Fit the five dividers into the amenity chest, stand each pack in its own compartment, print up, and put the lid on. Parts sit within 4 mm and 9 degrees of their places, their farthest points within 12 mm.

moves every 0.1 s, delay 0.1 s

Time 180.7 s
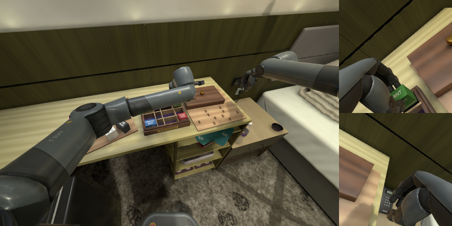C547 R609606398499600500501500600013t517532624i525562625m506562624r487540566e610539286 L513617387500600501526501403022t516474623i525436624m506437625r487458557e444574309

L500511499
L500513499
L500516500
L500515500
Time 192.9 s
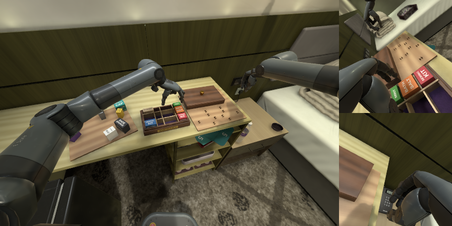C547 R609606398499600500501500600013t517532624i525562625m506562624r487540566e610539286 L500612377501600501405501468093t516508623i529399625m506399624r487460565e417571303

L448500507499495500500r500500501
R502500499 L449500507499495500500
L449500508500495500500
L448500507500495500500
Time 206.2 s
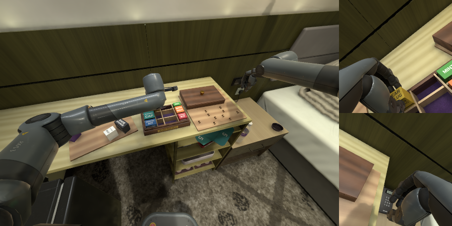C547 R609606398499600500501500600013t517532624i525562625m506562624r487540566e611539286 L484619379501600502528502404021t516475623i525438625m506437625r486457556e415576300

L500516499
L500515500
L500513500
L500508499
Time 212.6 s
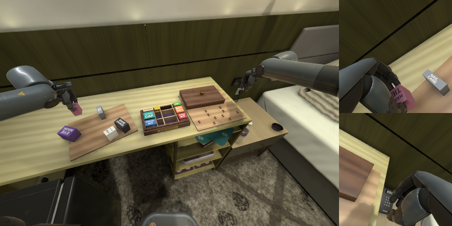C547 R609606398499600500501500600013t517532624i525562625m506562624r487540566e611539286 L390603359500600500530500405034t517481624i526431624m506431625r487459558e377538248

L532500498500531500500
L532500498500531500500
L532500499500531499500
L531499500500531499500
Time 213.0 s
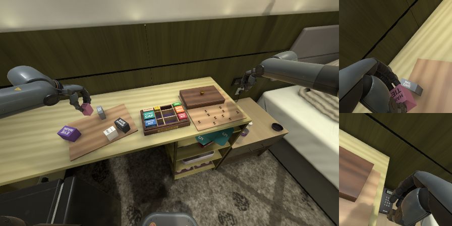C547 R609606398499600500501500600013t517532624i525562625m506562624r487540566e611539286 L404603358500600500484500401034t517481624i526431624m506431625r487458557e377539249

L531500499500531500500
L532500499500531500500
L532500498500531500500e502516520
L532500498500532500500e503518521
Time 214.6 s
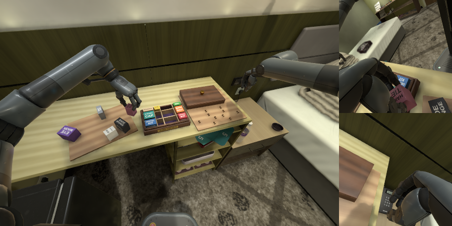C547 R609605398499600500501500600013t517532624i525562625m506562624r487540566e611539286 L459602356500600500410500544034t517481624i526431624m506431625r487458557e401565294

L531499499500531500500
L532500499500531500500
L533501498500531500500e538488522
L534502498500530500500e537475520
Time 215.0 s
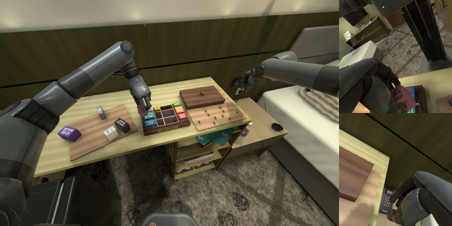C547 R609606398499600500501500600013t517532624i525562625m506562624r487540566e611539286 L473603356501600500440501580034t517481624i526431624m506431625r487458557e417563305

L537506498500526500500e539476517
L539512498500520499500e541486514
L527517499501512499500e528494508
L512519500501504500500e512501502
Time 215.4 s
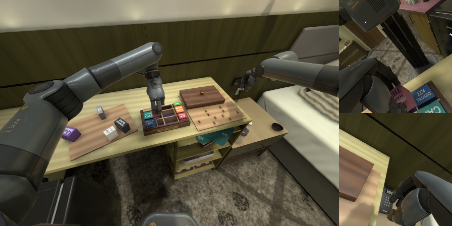C547 R609606398499600500501500600013t517532624i525562625m506562624r487540566e610539286 L489608355501600499473501596034t517481624i526431624m506431625r487458557e433556311

R498500500 L501513500e501503499
hold
L499500499
hold
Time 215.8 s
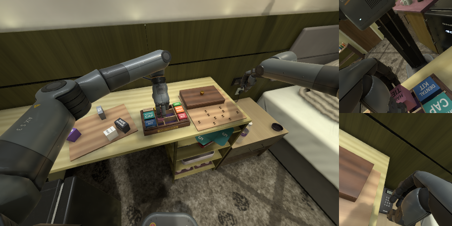C547 R609606398499600500501500600013t517532624i525562625m506562624r487540566e611539286 L490611355501600500473500596034t517481624i526431624m506431625r487458557e434556311

R502500499 L501500500
hold
L500501499
R499499500 L501502496501501500500
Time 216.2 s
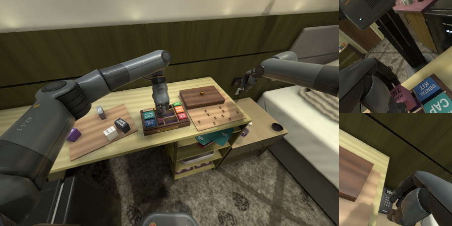C547 R609606398499600500501500600013t517532624i525562625m506562624r487540566e611539286 L490611355501600500473500596034t517481624i526431624m506431625r487458557e434557311

L501506496
L500511498501500500500
L500513499
L500510500
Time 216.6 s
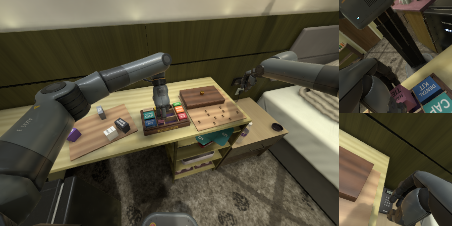C547 R609606398499600500501500600013t517532624i525562625m506562624r487540566e611539286 L490615354501600501474499596034t517481624i526431624m506431625r487458557e433559311

L500509500
L500511500
L500514499
L500516500
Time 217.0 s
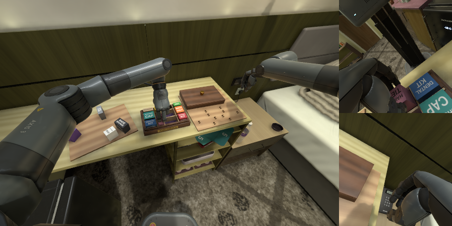C547 R609606398499600500501500600013t517532624i525562625m506562624r487540566e611539286 L490620354501600501474499596034t517481624i526431624m506431625r487458557e433561311

L499515500
L499512500
R500500500 L500507500
hold
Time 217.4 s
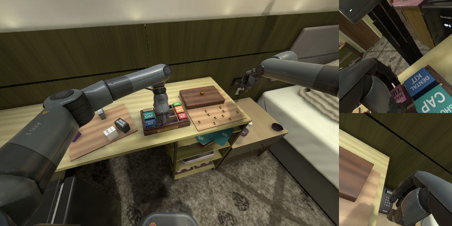C547 R609606398499600500501500600013t517532624i525562625m506562624r487540566e611539286 L490626354501600501473499596034t517481624i526431624m506431625r487458557e434564310

hold
Lt500494499i500503500m500503499
L500499500t500498500i500501500m500501500
Lt500501500i500499500m500499500
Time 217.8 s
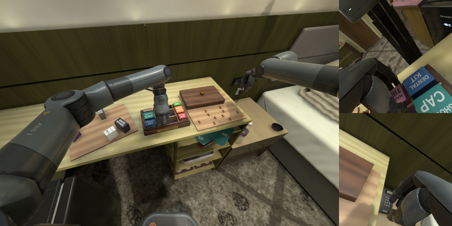C547 R609606398499600500501500600013t517532624i525562625m506562624r487540566e611539286 L490626354501600501473499596034t517481624i526430625m506430625r487458557e434564310

Lt500501500m500499500
Lt500502500i500498500m500498500
L500497499t500502500i500497500m500497500
L500487499t500504500i500496500m500496500e497491501
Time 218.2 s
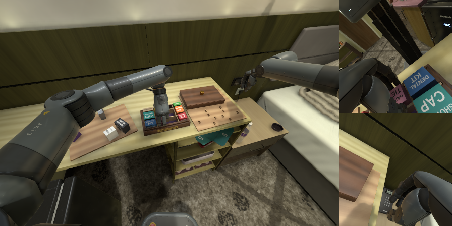C547 R609606398499600500501500600013t517532624i525562625m506562624r487540566e610539286 L490624354501600501474499596040t517484624i526427625m506427625r487458557e434563310

L497475499500499500500t500501500i500496500m500495500r500501503e493485501
L484471496500496500500t500499500r500502506
L470473492500493500500r500502506
R498500500 L457484489499490500500r500501506
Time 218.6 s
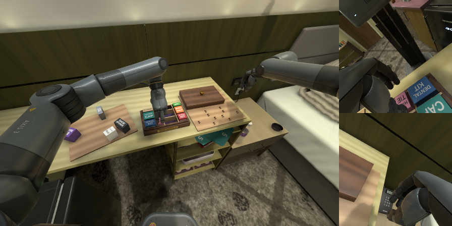C547 R609606398499600500501500600013t517532624i525562625m506562624r487540566e610539286 L484614352500600502468498595044t517484624i526424625m506423625r487460562e424558309

L452492488499488499500
R499499500 L450498488499487500500e454494476
L452499487499487500500e458492474
R502500499 L453500487499488500500r500500501e461492472
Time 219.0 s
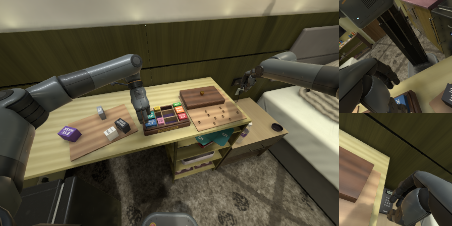C547 R609607398499600500501500600013t517532624i525562625m506562624r487540566e611539286 L463613347501600501451499587044t517483624i526424625m506423625r487460566e405556298

L453500487499488500500e465492471
L452500488499487500500
L451501488499487500500
L453507487499489500500
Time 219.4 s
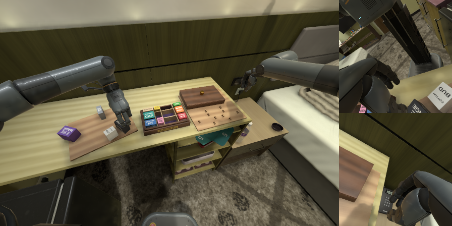C547 R609606398499600500501500600013t517532624i525562625m506562624r487540566e611539286 L442612341501600501435500576044t517483624i526424625m506423625r487460567e391552285

L458511489500491500500
L473517493500494500500
L487519496
L496513499499499501500
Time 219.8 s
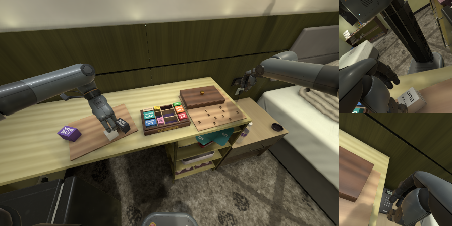C547 R609606398499600500501500600013t517532624i525562625m506562624r487540566e611539286 L430619338501600501429500570044t517483624i526424625m506423625r487460567e386552278

L499505500
L500500500500500500500
hold
L500500499
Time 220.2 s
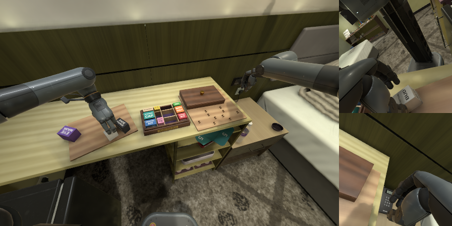C547 R609606398499600500501500600013t517532624i525562625m506562624r487540566e611539286 L429620338501600500428501570044t517483624i526424625m506423625r487460567e385552278

L500504499
R499500500 L499507499501500500500
L499509499e500499500
L499509499
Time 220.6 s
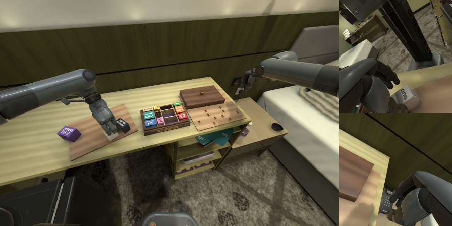C547 R609606398499600500501500600013t517532624i525562625m506562624r487540566e611539286 L429623337501600501428500570044t517483624i526424625m506423625r487460567e385553277

R500500500 L500508499
L500507499
hold
R501500499
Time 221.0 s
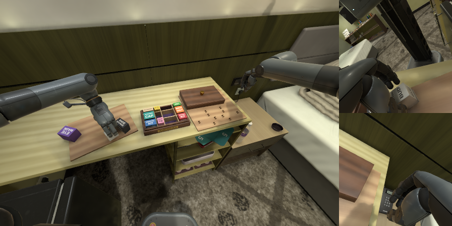C547 R609606398499600500501500600013t517532624i525562625m506562624r487540566e610539286 L429626337501600501428500570044t517483624i526424625m506423625r487460567e385554278

L501500500
hold
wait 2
Lt500494500i500505500m500506500
hold
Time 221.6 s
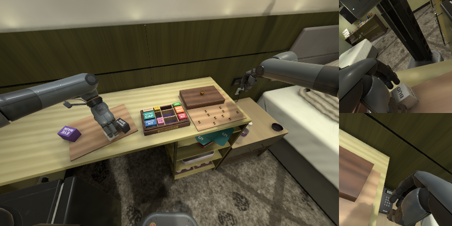C547 R609606398499600500501500600013t517532624i525562625m506562624r487540566e611539286 L429626337501600501428500570043t517483624i526424625m506423625r487460567e386554278

Lt500495500i500505500m500506500
Lt500495500i500505500m500506500
Lt500495500i500505500m500506500
Lt500499500i499505500m500506500
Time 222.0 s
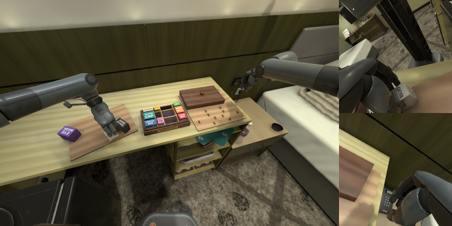C547 R609606398499600500501500600013t517532624i525562625m506562624r487540566e611539286 L429626337501600501428500570030t517477624i526431625m506431625r487460567e385554278

Lt500496499i500501500m500502499
Lt501491498i500502499m500503498r500500498
L499494500t501489498i500502499r500500497
L500482500t500489498i500505499m500505498r500500497
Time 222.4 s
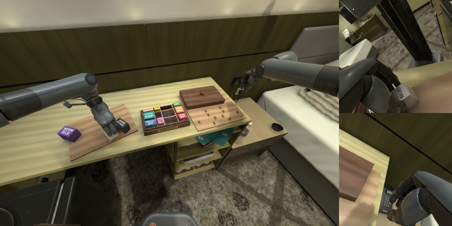C547 R609606398499600500501500600013t517532624i525562625m506562624r487540566e611539286 L429625337501600501428500570028t517476624i525432625m506432625r487460566e385553278

R500499500 L501469501t500491498r500500497
L503458502r500500497
L512458506500494501500t501491498r500500497
L526466513499486500500
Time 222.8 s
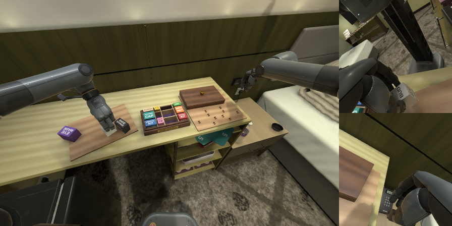C547 R609606398499600500501500600013t517532624i525562625m506562624r487540566e611539286 L431609339500600502426499567027t517476624i525432625m506432625r487460561e385548277

L537478519499480500500r500500497e508494512
L543489523500476500500e509498514
L545496524500475500500e510499514
L546499523500475500500r500499498
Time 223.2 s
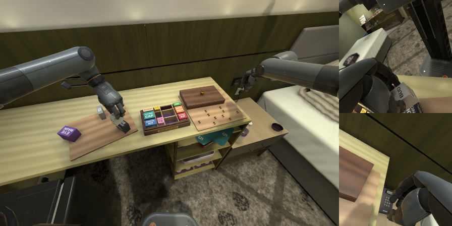C547 R609606398499600500501500600013t517532624i525562625m506562624r487540566e611539286 L446603346500600500410500544027t517476624i525432625m506432625r487460559e389547282

L546500523500475500500
L546501523501475499500
L546502524501474499500r500498499
L546502524501474500500
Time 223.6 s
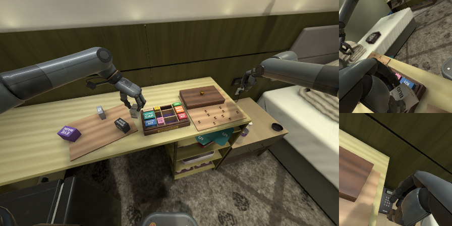C547 R609606398499600500501500600013t517532624i525562625m506562624r487540566e611539286 L468603358500600500400500503027t517476624i525432625m506432625r487458557e394548289

L544505522501477500500e519498519
L542511521501481499500e520500518
L531516516501486499500
L516521508
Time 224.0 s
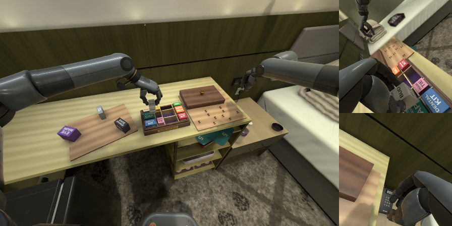C547 R609606398499600500501500600013t517532624i525562625m506562624r487540566e610539286 L484606366500600499403500476027t517476624i525432625m506432625r486457556e402549297

L505518503
R498499500 L500509500501500500500
hold
hold
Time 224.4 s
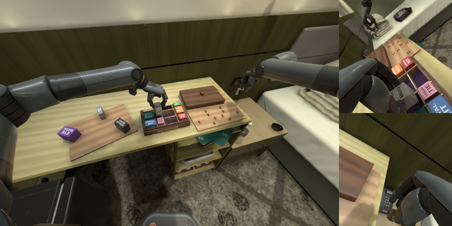C547 R609606398499600500501500600013t517532624i525562625m506562624r487540566e611539286 L487611367501600500404501473027t517476624i525432625m506432625r486457556e404551298

hold
R501500499
L500502500
L499508500500500499500
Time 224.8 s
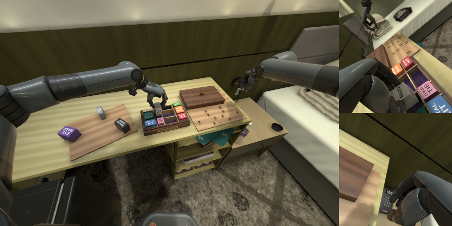C547 R609606398499600500501500600013t517532624i525562625m506562624r487540566e611539286 L487611367501600500404501473027t517476624i525432625m506432625r486457556e404551298

R500500500 L499515499499501498500
L500514499
L500511500
L500510500
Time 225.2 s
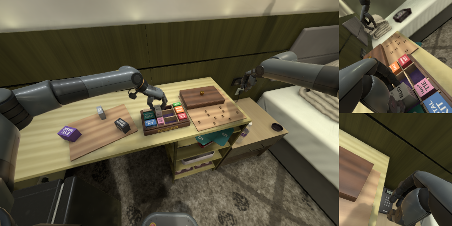C547 R609606398499600500501500600013t517532624i525562625m506562624r487540566e611539286 L487617367502600499403502474027t517476624i525432625m506432625r486457556e404554298

L500512499
L500513499
L500512500
L500507500
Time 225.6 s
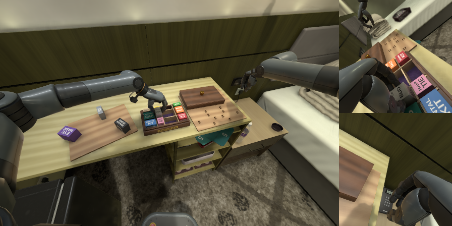C547 R609606398499600500501500600013t517532624i525562625m506562624r487540566e611539286 L487622367502600499403502474027t517476624i525432625m506432625r486457556e404557298

hold
hold
L499501500t501495499i500503499m500503499
L499500500t501500500i500500501m500501500
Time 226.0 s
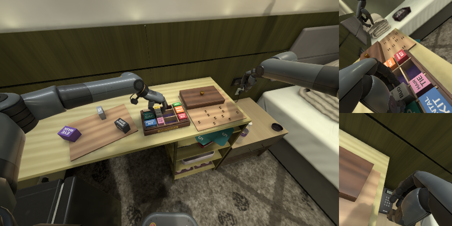C547 R609606398499600500501500600013t517532624i525562625m506562624r487540566e611539286 L487622367502600499403502474028t517476624i525432625m506432625r486457556e404557298

Lt500501500i500499500m500499500
Lt500502500i500498500m500498500
Lt500502500m500497500
L500497500t500503500i500497500m500497500
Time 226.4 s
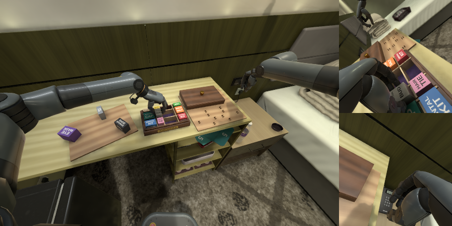C547 R609606398499600500501500600013t517532624i525562625m506562624r487540566e611539286 L487622367502600499403502474032t517478624i526429625m506429625r486457556e404557298

L498485500t500509500i501492500m500492500r500501504e498491499
L493473501500499500500t500513500i501487500m500488500r500501505e494484497
Re500502500 L476473502500498500500t500512500i501487500m500487500r500501505e486485490
L458480502500497500500r500501505e479490482
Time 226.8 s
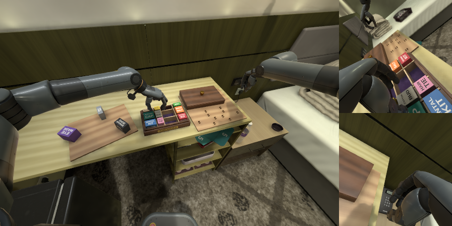C547 R609606398499600500501500600013t517532624i525562625m506562624r487540566e610539286 L479612368502600500404502472059t517491624i527416625m506416625r487459562e401552296

R498497501 L447488504500495500500r500501505e477492479
L444497504500495501500r500501504e480494480
L444499505500495501500
R501501500 L446499505500494500500
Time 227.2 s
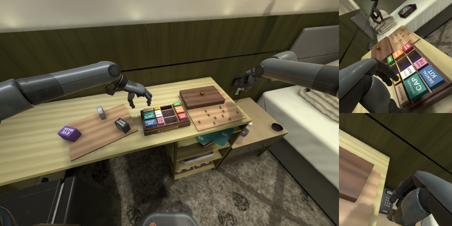C547 R609606398499600500501500600013t517532624i525562625m506562624r487540566e611539286 L456611369502600500406502465063t517493624i527414625m506414625r487460566e392549287

R502501499 L447501504499494500500
L446500505500495501500
L445500505500495501500
L445500505500494501500e493496489
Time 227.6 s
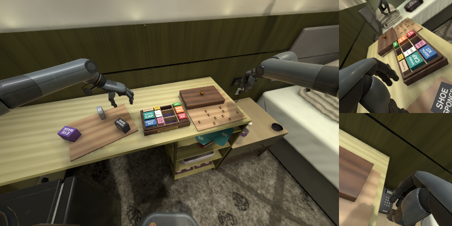C547 R609606398499600500501500600013t517532624i525562625m506562624r487540566e611539286 L435611371501600500409501458063t517493624i527414625m506414625r487460566e387549280

L446500504500494500500e494497491
L447501504500495500500e496500493
L448508504500495501500e498504499
L452514504500496501500e501506500
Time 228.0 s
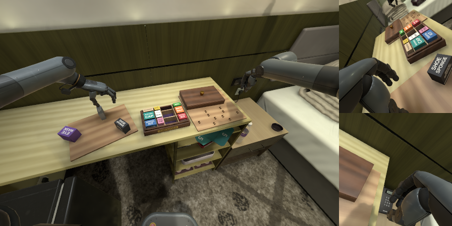C547 R609606398499600500501500600013t517532624i525562625m506562624r487540566e611539286 L412613373501600500413501451063t517493624i527414625m506414625r487460566e385549277

L469520502500497501500
L486523501
L497516500
hold
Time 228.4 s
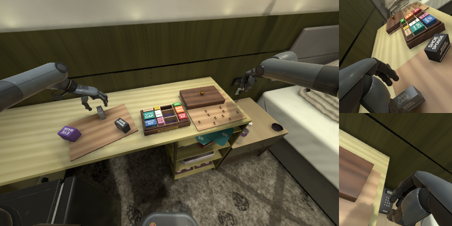C547 R609606398499600500501500600013t517532624i525562625m506562624r487540566e611539286 L403620374500600500414501448063t517493624i527414625m506414625r487460566e386553278

hold
hold
L500503500t500497500m500503500
L501507500t500491500i499506500m500509500
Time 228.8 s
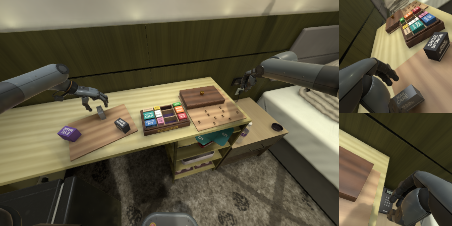C547 R609606398499600500501500600013t517532624i525562625m506562624r487540566e611539286 L403621374500600500414500448062t517493624i527414625m506414625r487460566e386553278

L501510499t500488500i499510499m500512499
L500510499t500489500i499509499m500513499
L500508500t500490500i499510500m500513500
L500506500t500491500i499512500m500512500
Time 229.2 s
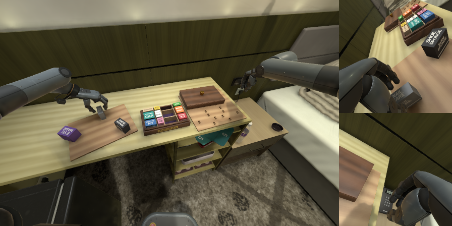C547 R609606398499600500501500600013t517532624i525562625m506562624r487540566e611539286 L404625374500600500414500448036t517479624i526425625m506430625r487460566e386555279

Lt500491500i499512500m500505500
L500501500t500491500i499506500m500505500
Lt500502500i500505500m500501500
Lt500498499i500502499m500503499
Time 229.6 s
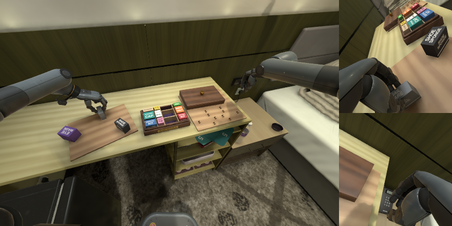C547 R609606398499600500501500600013t517532624i525562625m506562624r487540566e611539286 L403626374500600501414500448023t517474624i525435625m506435625r487460566e386555279

Lt501493498i500503499m500504498r500500498
Lt501490497r500500497
L500498500t501490498i500504499m500504499
L500487500r500500497
